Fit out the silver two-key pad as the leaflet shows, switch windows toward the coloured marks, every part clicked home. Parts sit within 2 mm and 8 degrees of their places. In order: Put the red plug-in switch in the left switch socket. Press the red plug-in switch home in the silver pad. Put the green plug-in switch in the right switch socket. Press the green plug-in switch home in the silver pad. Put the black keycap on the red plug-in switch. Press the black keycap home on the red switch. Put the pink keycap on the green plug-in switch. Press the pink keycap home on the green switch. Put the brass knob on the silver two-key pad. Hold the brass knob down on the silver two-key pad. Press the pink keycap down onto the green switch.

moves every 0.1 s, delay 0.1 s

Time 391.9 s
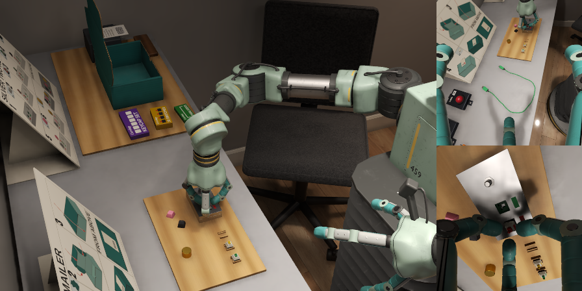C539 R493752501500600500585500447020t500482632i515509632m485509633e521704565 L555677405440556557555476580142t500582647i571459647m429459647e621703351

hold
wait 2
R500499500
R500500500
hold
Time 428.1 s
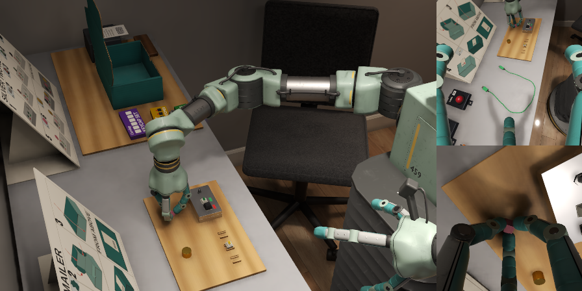C539 R471755501500600500580500440013t500487647i513507646m487507646e518699554 L554677405440556557555476580142t500582647i571459647m429459647e621703351

R519473506500520500500
R527474510500530500500
R533479511500538500500
R536485512500541500500e507509523
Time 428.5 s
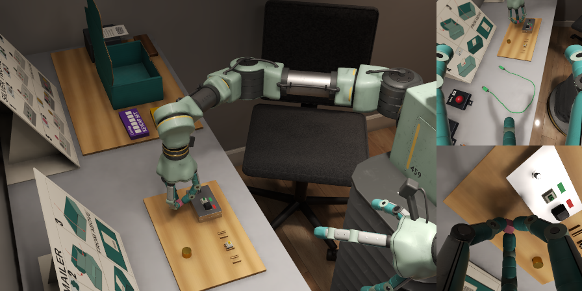C539 R479747504500600500558500418013t500487647i513507646m487508646e519696561 L555677405440556557555476580142t500582647i571459647m429459647e621703351

R535491511500540500500e507513520
R530495510500535500500e506512516
R524499508500528500500
R515502505500517499500
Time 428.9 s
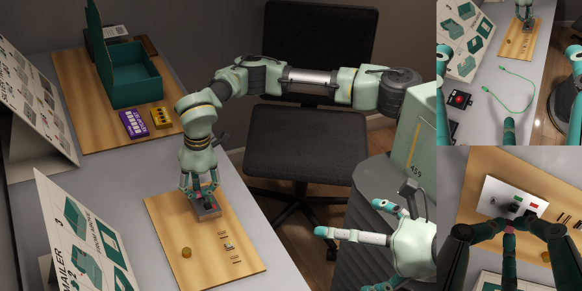C539 R489745507499600500517500401013t500487647i513507646m487508646e522700568 L555677406440556557555476580142t500582647i571459647m429459647e621703351

R508504502
R503504501500502499500
hold
R500500501
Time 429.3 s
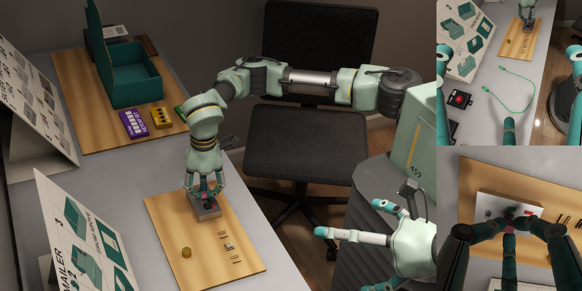C539 R491746508500600500510500401013t500487647i513507646m487508646e523702569 L554677405440556557555476580142t500582647i571459647m429459647e621703351

hold
Ri496499499
hold
hold
R501500500501495500500
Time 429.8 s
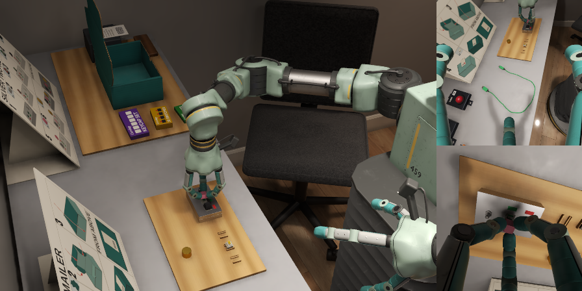C539 R491746508500600500510500401013t500487647i513508647m487508646e523702569 L555677406440556557555476580142t500582647i571459647m429459647e621703351

R502502500503491500500
R502504500503491500500
R501504500
R501503501
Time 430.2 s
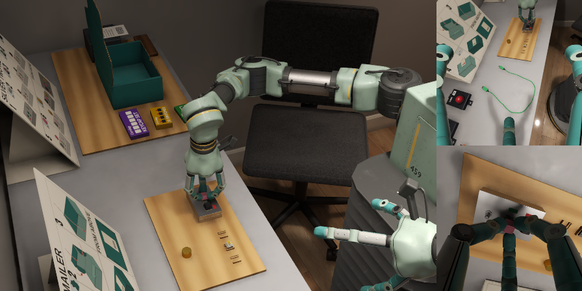C539 R491748508500600503519503402013t500487647i513508647m487508646e522701568 L555677405440556557555476580142t500582647i571459647m429459647e621703351

hold
hold
R501499500
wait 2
R501500500
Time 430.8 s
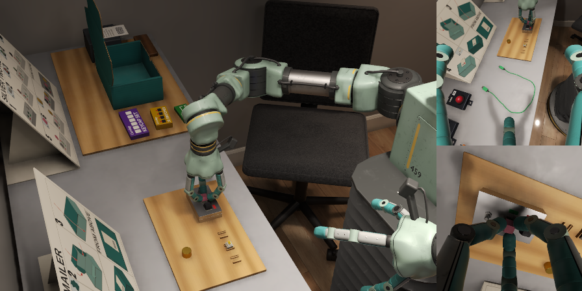C539 R491748508500600503519503402013t500487647i513508647m487508646e522701568 L555677405440556557555476580142t500582647i571459647m429459647e621703351

R501501501
R501502501
R501502501
hold
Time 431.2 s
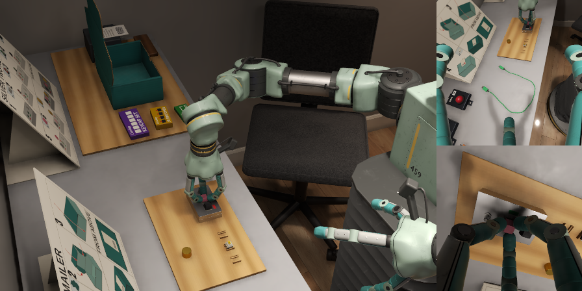C539 R491749508500600503519503402013t500487647i513508647m487508646e522702568 L555677405440556557555476580142t500582647i571459647m429459647e621703351

R501500500
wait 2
Rt500501499i498499499m502499499
Rt500501500i499500500m500500501
Rt500498500i501501500m499501500
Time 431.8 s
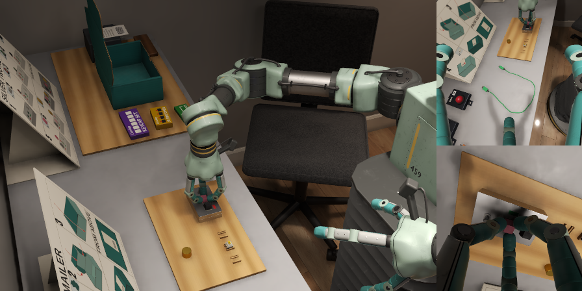C539 R491750508500600503519503402013t500487647i513508647m486508646e522702568 L555677406440556557555476580142t500582647i571459647m429459647e621703351

Rt500497500i503502500m498502500
Rt500496500i504502500m497502500
Rt500496500i504502500m496502500
Rt500496500i502501500m498501500
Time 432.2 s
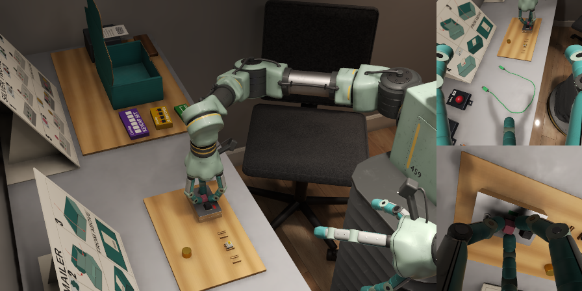C539 R491750508500600503519503402020t500483647i516509647m484509647e522702568 L555677405440556557555476580142t500582647i571459647m429459647e621703351

hold
R501498501
R501496501
R500493501499500500500
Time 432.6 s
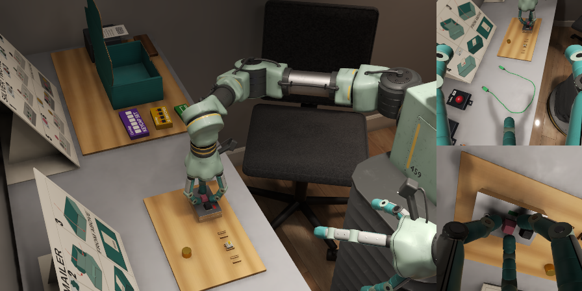C539 R491750508500600503519503402024t500480647i517510647m483510647e522702568 L555677405440556557555476580142t500582647i571459647m429459647e621703351

R500490500498500500500
R500488500497500500500
R501489500
R501491501
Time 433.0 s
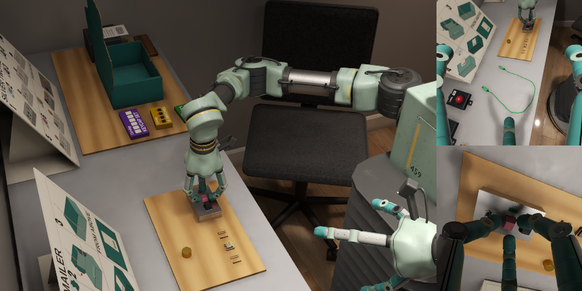C539 R491747508501600501519501402024t500480647i517510647m483510647e522701569 L555677405440556557555476580142t500582647i571459647m429459647e621703351

hold
hold
hold
R501500500t500505500i496498500m504498500
Ri495497500m505497500
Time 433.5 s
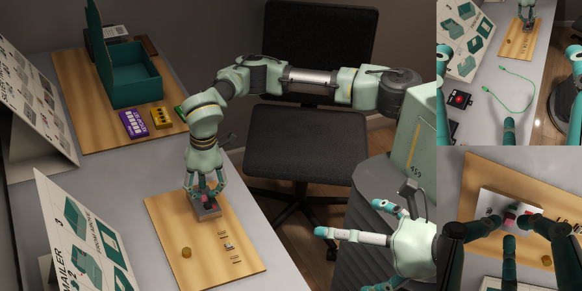C539 R491745508501600500519500402024t500480647i517510647m483510647e522700569 L555677405440556557555476580142t500582647i571459647m429459647e621703351

R501501500t500505500
Rt500505500i495497500m505497500
R501501501t500505500i495497500m505497500
R500502501t500505500i495497500m505497500
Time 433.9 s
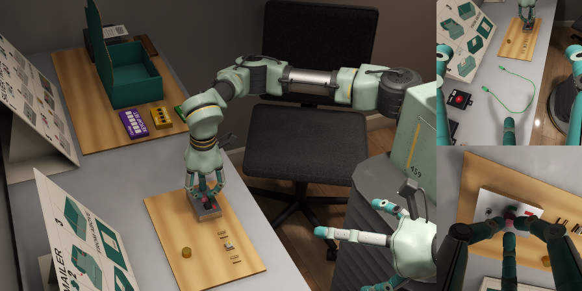C539 R491746508501600501519500402011t500487647i512507647m488507647e522701569 L555677405440556557555476580142t500582647i571459647m429459647e621703351

R501505501t500505500i495497500m505497500
R501508500t500505500i495497500m505497500
R501511500i497498499m503498499
R501511500t500510495i487492492m513493492
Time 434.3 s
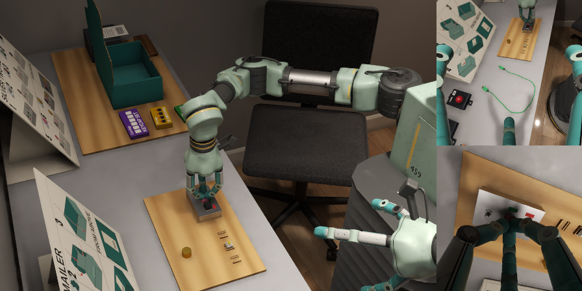C539 R491748508500600500519500402000t500492647i507504648m493504648e523702569 L555677405440556557555476580142t500582647i571459647m429459647e621703351

R501511501t500505497i493497496m506497496
R500510502500500500500t500516490i479488485m521489485
Rt500528479i466481468m534481468
Rt500535472i460478456m540478456
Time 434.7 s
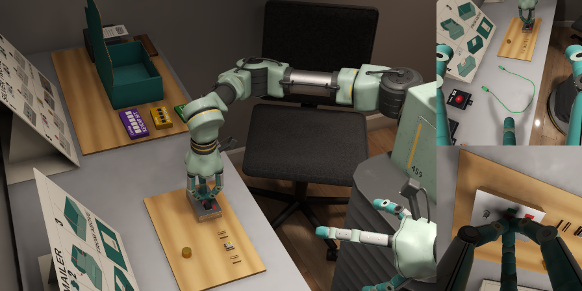C539 R491748507500600500519500402000t500492647i507503647m493503647e523703569 L555677405440556557555476580142t500582647i571459647m429459647e621703351

hold
R500508502i460478457m540478457
R500502502t500524481i469483471m531483471
R500495502t500503494i491496491m509496491
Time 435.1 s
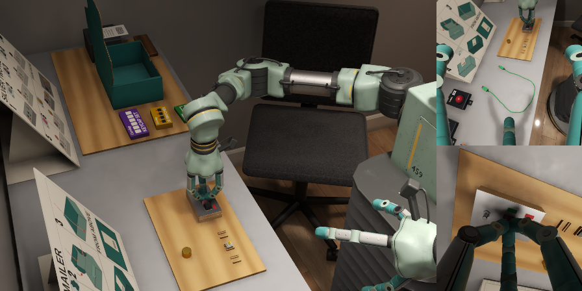C539 R491748507500600500519500402000t500495646i507503647m493503647e523703569 L555677405440556557555476580142t500582647i571459647m429459647e621703351

R500489502t500484501i510507499m490507499
R501484502t500483503i513509501m487508501
R501485502i514509502
R502489501t500494501i507504502m493504502
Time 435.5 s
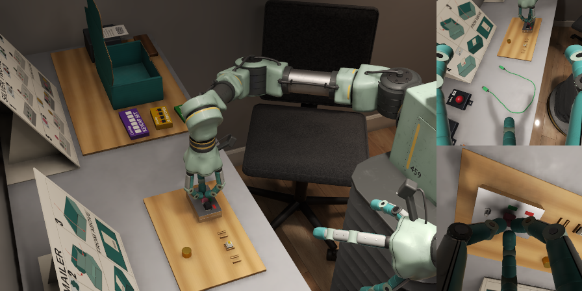C539 R491745508500600500519500402020t500481646i515509646m485508645e522700569 L554677405440556557555476580142t500582647i571459647m429459647e621703351

hold
hold
hold
hold
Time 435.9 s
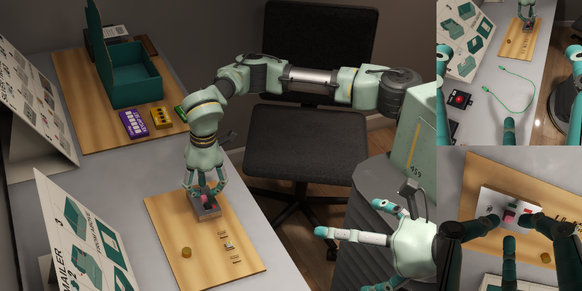C539 R491744508500600500519500402028t500478646i519511647m481511647e522699569 L554677405440556557555476580142t500582647i571459647m429459647e621703351

hold
R499497490500499500500t500497500i502501500m497502500
R496497478
R492497462500498500500
R490499452500497500500
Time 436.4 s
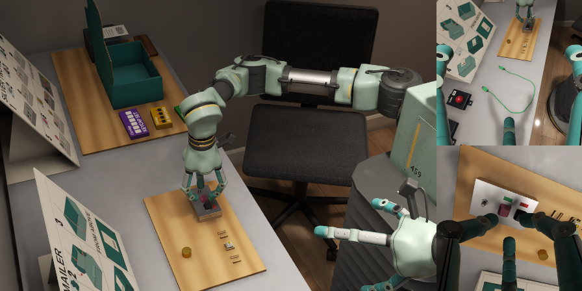C539 R490743501500600500520500402033t500475646i521512647m479512647e520699563 L555677406440556557555476580142t500582647i571459647m429459647e621703351

R488501445500496500500
R488503442500496501500
R489506444500496501500
R490509450500497501500
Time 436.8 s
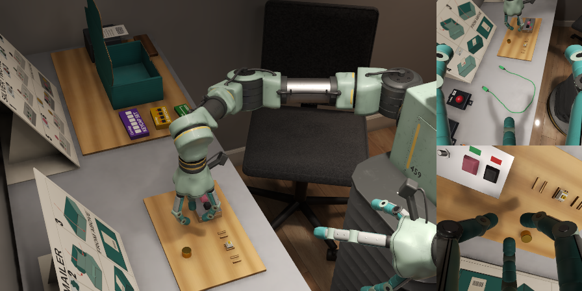C539 R485745481501600501525500403034t500475646i521512647m478513647e516698543 L554677405440556557555476580142t500582647i571459647m429459647e621703351

R492512462499498501500
R494514474499498501500
R498511487
R500505495
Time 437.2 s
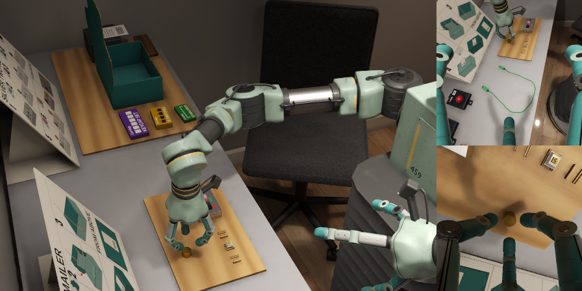C539 R483749470500600500528500404034t500475646i521512647m478513647e517700531 L555677405440556557555476580142t500582647i571459647m429459647e621703351

hold
hold
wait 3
R500499502
hold
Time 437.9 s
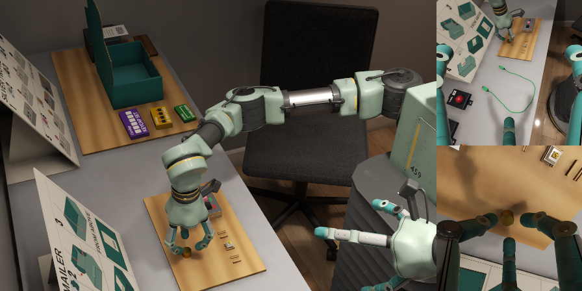C539 R482750470500600500528500404034t500475646i521512647m478513647e517700531 L555677405440556557555476580142t500582647i571459647m429459647e621703351

hold
hold
R500503501
R499508502
